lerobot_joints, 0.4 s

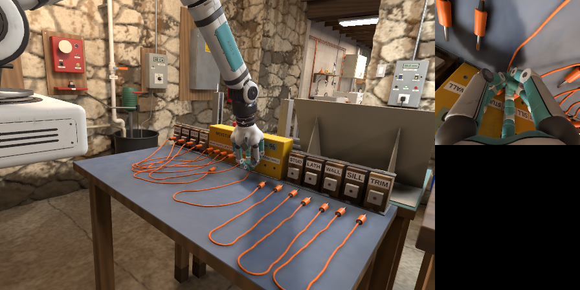R joints 4 49 91 3 24 -76, 704 -44 802, 26 0 -96, 35 93 10, 3, tips 0 -11 145, 12 -6 146, 6 2 142, -1 10 144, -9 -5 145. Torso joints 664. Base. Camera 5 -519 1074, 72 65 -24, 68 -74 6
{"j1.pos": 4.4, "j2.pos": 49.3, "j3.pos": 91.3, "j4.pos": 3.0, "j5.pos": 24.2, "j6.pos": -75.8, "grip.pos": 2, "thumb_x.pos": 0.0, "thumb_y.pos": -11.5, "thumb_z.pos": 145.0, "index_x.pos": 11.5, "index_y.pos": -6.4, "index_z.pos": 145.9, "middle_x.pos": 6.0, "middle_y.pos": 2.4, "middle_z.pos": 141.7, "ring_x.pos": -1.4, "ring_y.pos": 10.3, "ring_z.pos": 144.3, "little_x.pos": -8.5, "little_y.pos": -5.3, "little_z.pos": 145.2, "t1.pos": 663.8, "forward.pos": 0.0, "left.pos": 0.0, "turn_left.pos": 0.0}

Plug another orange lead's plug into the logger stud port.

{"j1.pos": 4.4, "j2.pos": 47.3, "j3.pos": 94.3, "j4.pos": 3.4, "j5.pos": 22.3, "j6.pos": -76.3, "grip.pos": 28, "thumb_x.pos": 0.0, "thumb_y.pos": -29.8, "thumb_z.pos": 146.3, "index_x.pos": 31.0, "index_y.pos": -9.5, "index_z.pos": 146.5, "middle_x.pos": 17.8, "middle_y.pos": 25.7, "middle_z.pos": 146.4, "ring_x.pos": -16.4, "ring_y.pos": 25.1, "ring_z.pos": 146.2, "little_x.pos": -31.9, "little_y.pos": -10.0, "little_z.pos": 146.3, "t1.pos": 663.9, "forward.pos": 0.8, "left.pos": 0.0, "turn_left.pos": 0.0}
